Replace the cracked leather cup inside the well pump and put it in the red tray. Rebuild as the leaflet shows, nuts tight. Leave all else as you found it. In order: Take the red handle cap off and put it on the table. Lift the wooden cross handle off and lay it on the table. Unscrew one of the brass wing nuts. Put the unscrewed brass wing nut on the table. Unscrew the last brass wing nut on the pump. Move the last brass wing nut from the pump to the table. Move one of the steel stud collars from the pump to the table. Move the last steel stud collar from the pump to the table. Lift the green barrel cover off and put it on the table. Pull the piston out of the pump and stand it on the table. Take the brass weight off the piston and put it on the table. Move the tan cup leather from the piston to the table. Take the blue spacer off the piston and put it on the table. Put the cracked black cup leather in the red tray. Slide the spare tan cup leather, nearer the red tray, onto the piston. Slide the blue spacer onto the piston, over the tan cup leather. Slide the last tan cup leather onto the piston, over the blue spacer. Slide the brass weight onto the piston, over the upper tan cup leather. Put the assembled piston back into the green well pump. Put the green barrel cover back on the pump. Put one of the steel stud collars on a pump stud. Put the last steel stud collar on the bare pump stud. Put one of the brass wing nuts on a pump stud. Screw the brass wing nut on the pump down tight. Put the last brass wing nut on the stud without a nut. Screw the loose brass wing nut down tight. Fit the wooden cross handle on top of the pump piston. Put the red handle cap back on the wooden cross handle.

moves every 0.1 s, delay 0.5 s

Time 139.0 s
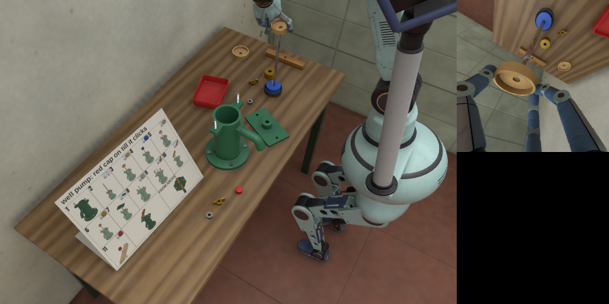C553 R541709553525586544415498552044t500428646i504506647m492507646e596621485

R527545507500494500500t502512502
R521549505500494499500t502512502
R516551504500495499500t502512502i488493492
R512552503500495500500t502512502
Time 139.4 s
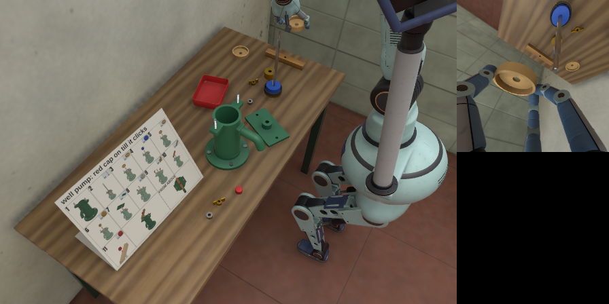C553 R561714559520587546410498544044t500428646i504506647m492507646e605617481

R509553502500494500500t502512502
R507553501500494500500t502512502
R506553501500494500500t502512502i488493493
R505554501500494500500t502512502
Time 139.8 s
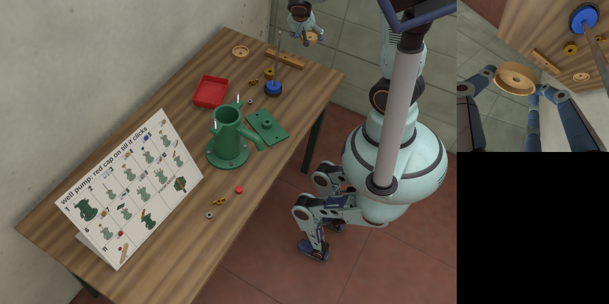C553 R571736561517586547407498537044t500428646i504507647m492507646e601620487

R503554500500494501500t502512502
R501551500500495501500t502512502i488492492
R500543500500496501500t502512502
R499531500t502512502i488493492
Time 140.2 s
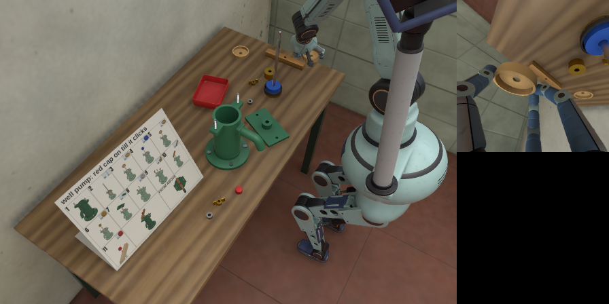C553 R574757562514586549404499529044t500428646i504507647m492507646e590628500

R499519500t502512502
R500510500500499500500t502512502
Rt502512502
Rt501514502i489489491
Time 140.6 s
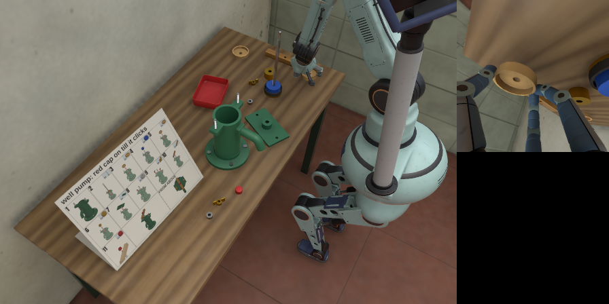C553 R575779562510587549402499522044t500428646i504507647m492507647e579643515

Rt501515502
Rt501514502
Rt500502502i503502500m496500500
Rt500493498
